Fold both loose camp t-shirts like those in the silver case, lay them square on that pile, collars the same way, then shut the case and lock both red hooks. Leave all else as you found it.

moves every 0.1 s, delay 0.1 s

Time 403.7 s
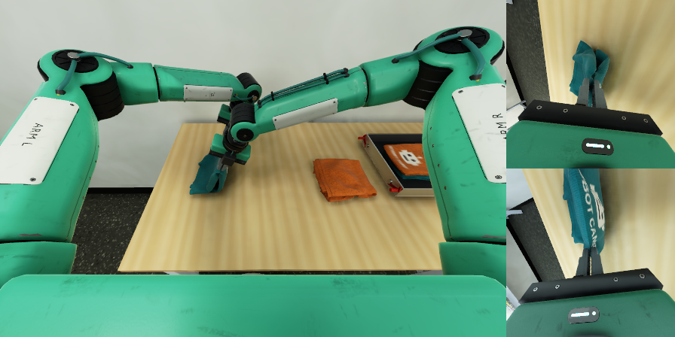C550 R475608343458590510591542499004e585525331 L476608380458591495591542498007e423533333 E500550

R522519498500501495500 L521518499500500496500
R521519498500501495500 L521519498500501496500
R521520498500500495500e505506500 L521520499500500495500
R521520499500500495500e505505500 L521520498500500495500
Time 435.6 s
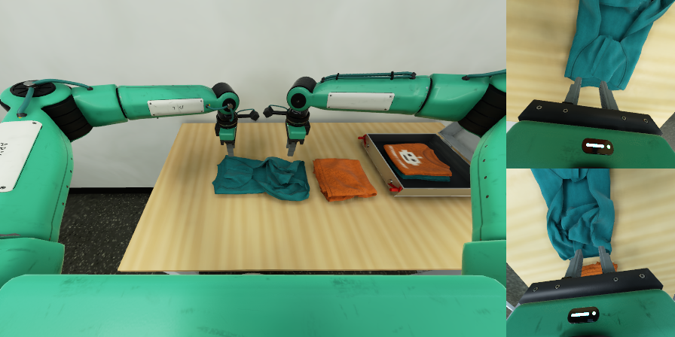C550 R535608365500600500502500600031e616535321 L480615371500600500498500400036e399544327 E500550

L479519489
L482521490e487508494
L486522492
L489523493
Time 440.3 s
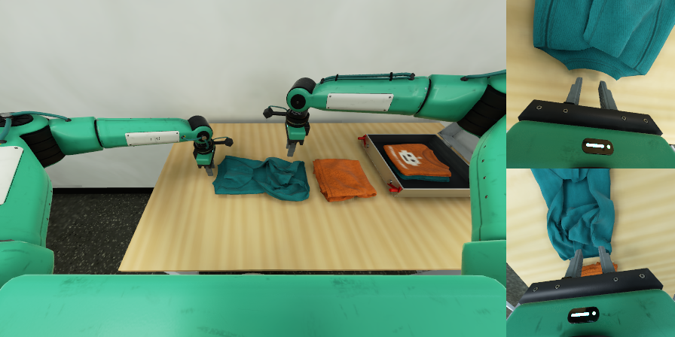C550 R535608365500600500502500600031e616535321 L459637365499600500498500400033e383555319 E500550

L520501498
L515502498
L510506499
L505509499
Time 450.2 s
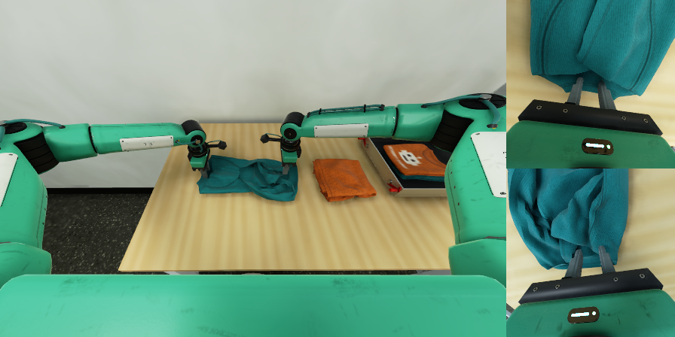C550 R533634364500600500502500600031e613548325 L452642366500600500498500400030e378557315 E500550

R500505499
R500505499
R500505499
R500505500
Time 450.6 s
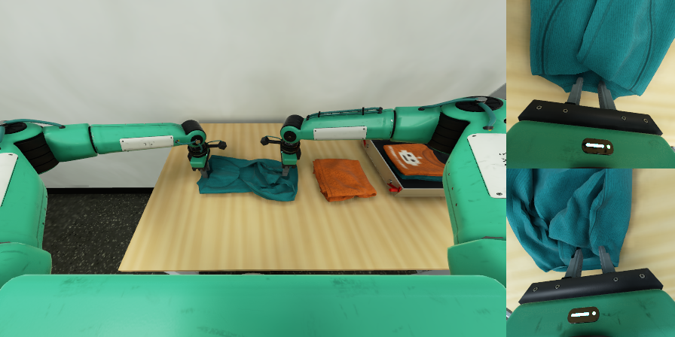C550 R534636363500600500502500600031e613549325 L452642366500600500498500400030e378557315 E500550

R500505500
R500505499
R500505499500500500497
R500505499500500500508e496500502
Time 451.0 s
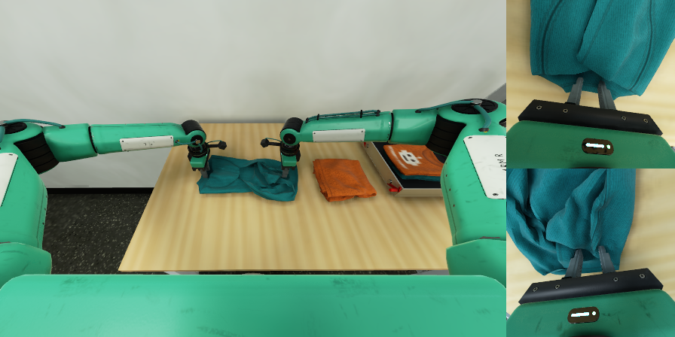C550 R534639363500600500502500600031e612551325 L452642366500600500498500400030e378557315 E500550

R500505499e496499502
Re498502501 Le502504501
hold
hold
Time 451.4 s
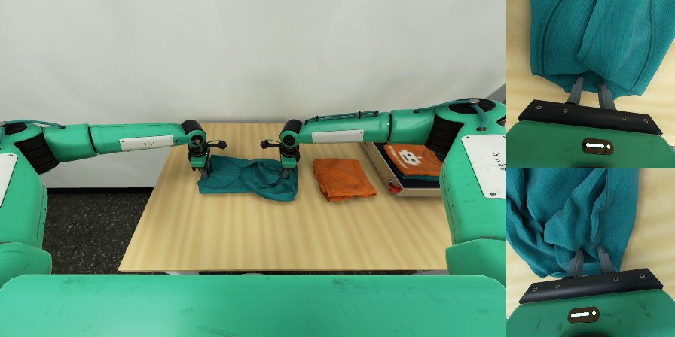C550 R534641363500600500502500600029e612551325 L452642366500600500498500400030e378558315 E500550

hold
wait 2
R500499499500500500495
hold
hold
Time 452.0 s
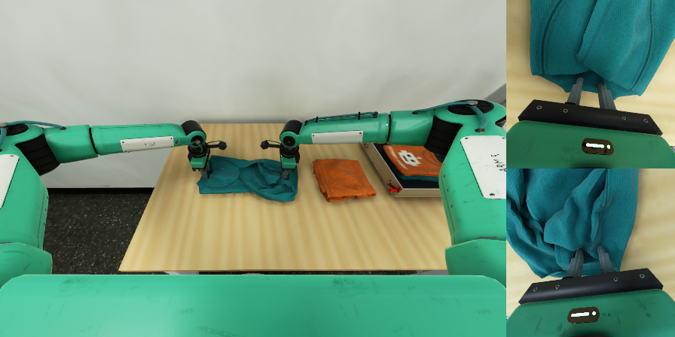C550 R534641363500600500502500600028e612551325 L451642366500600500498500400030e378558315 E500550

hold
R500500499500500500497
R500500499500500500497
hold
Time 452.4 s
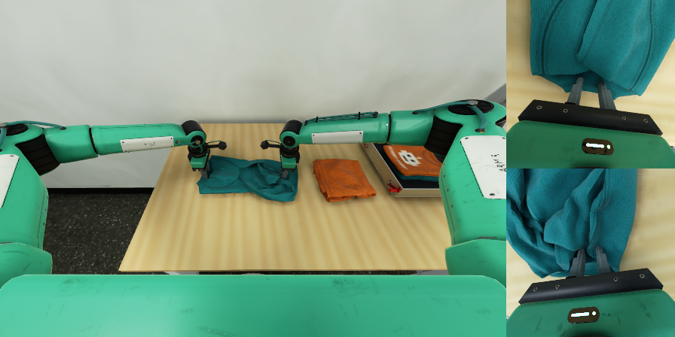C550 R534641363500600500502500600021e612551325 L451642366500600500498500400030e378558315 E500550

R500499500
R500499500500500500495
hold
R500499499
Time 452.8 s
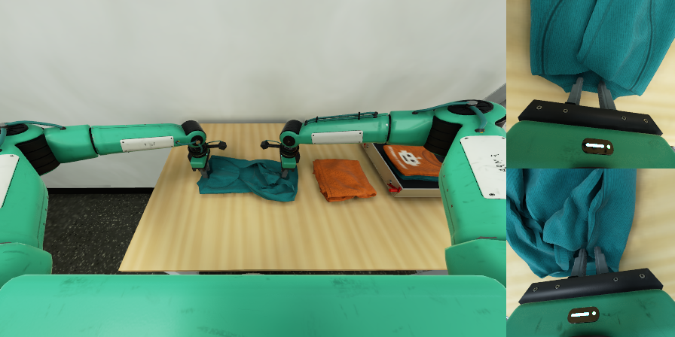C550 R534641364500600500502500600016e612551325 L451642366500600500498500400030e378558315 E500550

hold
R500499499500500500496
hold
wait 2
R500499499501500500494
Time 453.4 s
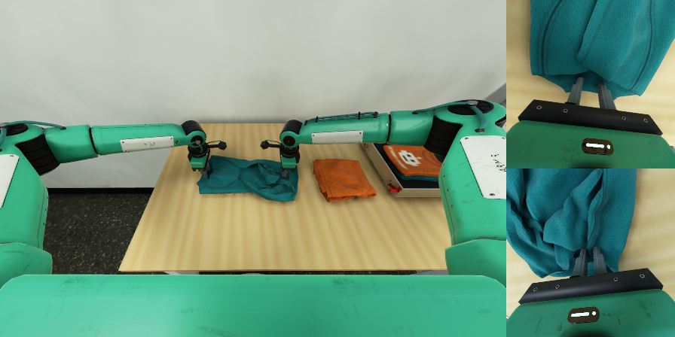C550 R534641363500600500502500600012e612551325 L451642366500600500498500400030e378558315 E500550

R500499499501500500494
R500500499500500500495
hold
hold
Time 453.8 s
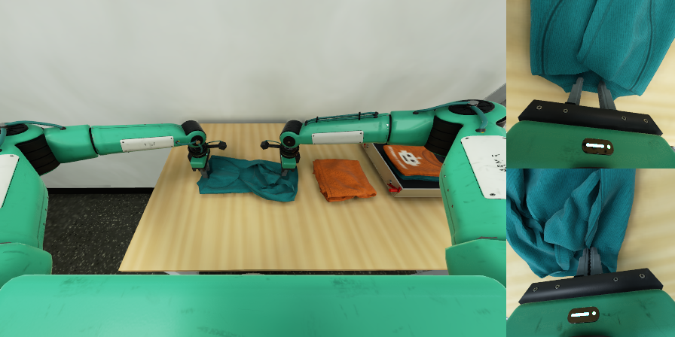C550 R534641363500600500502500600002e612551325 L451642366500600500498500400030e378558315 E500550

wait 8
R501495500
R501491500
R502486500
R503482500
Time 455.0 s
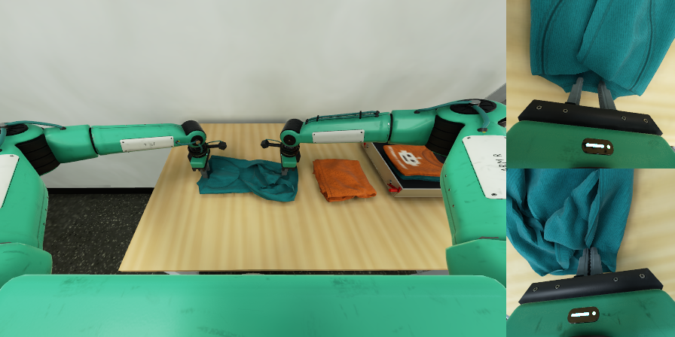C550 R534639364500600500502500600002e612551325 L451642366500600500498500400030e378558315 E500550

R504479502
R504479504
R505482506
R507484509
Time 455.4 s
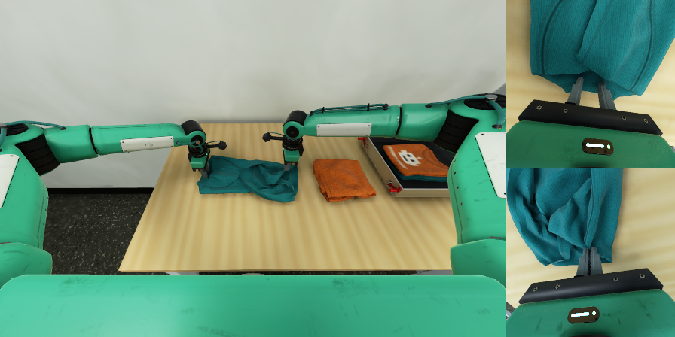C550 R535631365500600500502500600002e614547324 L451642366500600500498500400030e378558315 E500550

R509485513e499493500
R510486517e497493501
R510488521 Le502498502
R510490522
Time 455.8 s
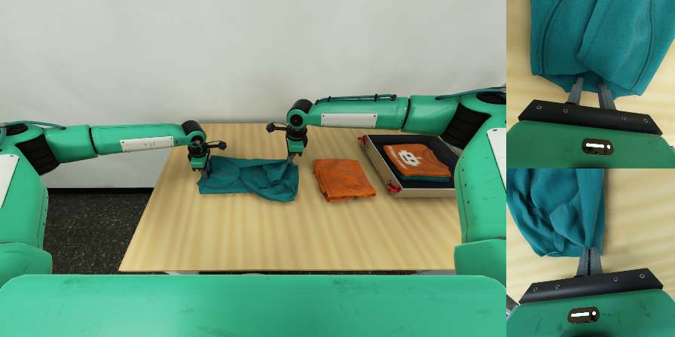C550 R539625370500600500502500600002e615543323 L451642366500600500498500400030e378558315 E500550

R510493522
R509496522
R508500521
R507502520e489503507
